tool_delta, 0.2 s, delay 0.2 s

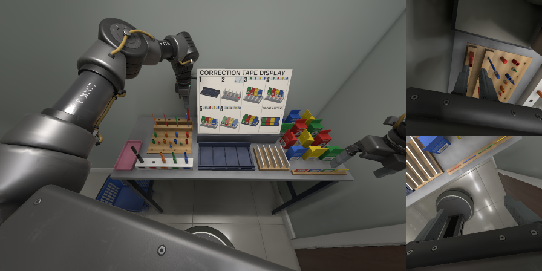R 478 387 197, 0 100 0, 96 0 -27, 110. L -88 443 598, 1 100 -1, -1 -1 -100, 21. Camera 597, 0 76 65, 100 0 0

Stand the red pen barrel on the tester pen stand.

R499499499 L501493511501500500500
